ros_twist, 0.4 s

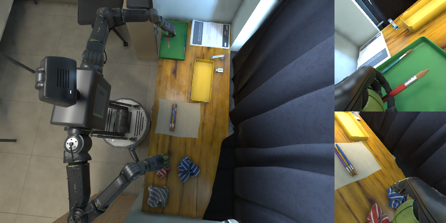R 410 -268 952, -1 0 -100, 94 34 -1, 96, tips 15 -12 123, 21 106 124, 4 106 125, -13 107 122, -28 104 102. L 419 604 799, 0 0 -100, -100 -5 0, 1, tips 18 -34 106, 19 -57 107, 6 -45 64, -10 -42 57, -22 -41 52. Base. Camera 467 -190 1922, -2 20 -98, 100 8 0

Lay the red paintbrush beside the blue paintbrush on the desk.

right_twist: {linear: {x: 0.000, y: 0.000, z: 0.000}, angular: {x: 0.00, y: 0.00, z: 0.00}}
right_gripper: {position: 0.096}
right_thumb: {thumb_x: 0.000, thumb_y: 0.000, thumb_z: 0.000}
right_index: {index_x: 0.000, index_y: 0.000, index_z: 0.000}
right_middle: {middle_x: 0.000, middle_y: 0.000, middle_z: 0.000}
right_ring: {ring_x: 0.000, ring_y: 0.000, ring_z: 0.000}
right_little: {little_x: 0.000, little_y: 0.000, little_z: 0.000}
left_twist: {linear: {x: 0.003, y: -0.146, z: 0.021}, angular: {x: 0.00, y: 0.00, z: 0.00}}
left_gripper: {position: 0.000}
left_thumb: {thumb_x: 0.000, thumb_y: 0.000, thumb_z: 0.000}
left_index: {index_x: 0.002, index_y: 0.004, index_z: -0.002}
left_middle: {middle_x: 0.000, middle_y: 0.000, middle_z: 0.000}
left_ring: {ring_x: -0.001, ring_y: -0.003, ring_z: 0.000}
left_little: {little_x: 0.000, little_y: 0.000, little_z: 0.000}
cmd_vel: {linear: {x: 0.000, y: 0.000}, angular: {z: 0.000}}
